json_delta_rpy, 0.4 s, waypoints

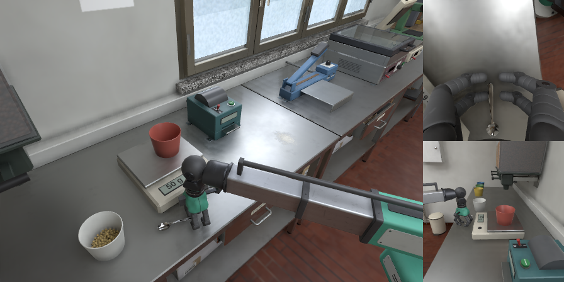R 258 754 849, 0 0 -100, -89 -46 0, 18, tips 18 -17 131, 18 17 131, -18 17 130, -18 -17 130. Camera -253 677 1618, 77 5 -63, 7 -100 2

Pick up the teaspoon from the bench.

{"arm": {"position": {"x": -11.3, "y": -4.4, "z": 0.0}, "rotation": {"roll": 0.0, "pitch": -0.1, "yaw": -4.9}, "thumb": {"thumb_x": 0.0, "thumb_y": 1.0, "thumb_z": 0.0}, "index": {"index_x": 0.0, "index_y": -0.9, "index_z": -0.4}, "middle": {"middle_x": 0.0, "middle_y": 0.2, "middle_z": 0.1}, "ring": {"ring_x": 0.0, "ring_y": -0.2, "ring_z": 0.1}}}
